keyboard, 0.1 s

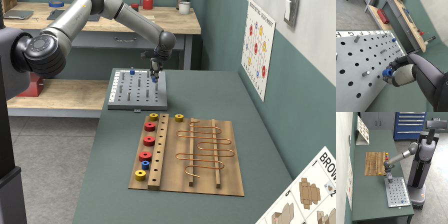R -26 597 1559, 0 100 0, -26 0 97, 14, tips 12 25 104, 20 52 105, 5 52 106, -8 36 47. Base. Camera 689, 2 43 90, 100 -4 0

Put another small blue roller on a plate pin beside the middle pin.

> d1 f1 w20 e1 x14
